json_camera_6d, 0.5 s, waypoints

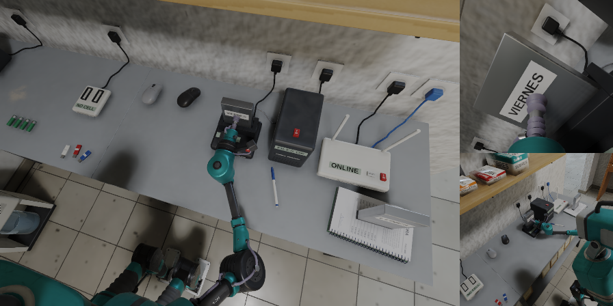R 23 -118 699, 28 -91 32, 73 41 55, 0. Camera 725, -7 -37 -93
{"arm": {"position": [0.023, -0.118, 0.699], "rotation": [0.631, -0.078, -0.772, 0.725, 0.414, 0.550], "gripper": 0.000}}

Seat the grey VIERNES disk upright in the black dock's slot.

{"arm": {"position": [0.023, -0.118, 0.699], "rotation": [0.630, -0.077, -0.772, 0.725, 0.413, 0.551], "gripper": 0.040}}
